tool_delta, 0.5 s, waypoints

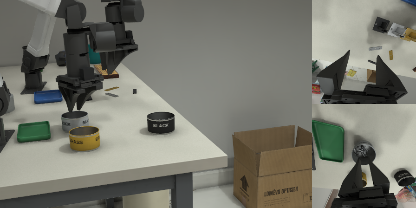R -223 302 1088, 2 100 0, 77 -2 64, 22. L -167 259 1377, 4 100 1, -33 0 94, 75. Camera 363, -1 27 96, 100 3 0

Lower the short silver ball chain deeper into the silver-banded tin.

R495506424495497501500 L500500500500500500500
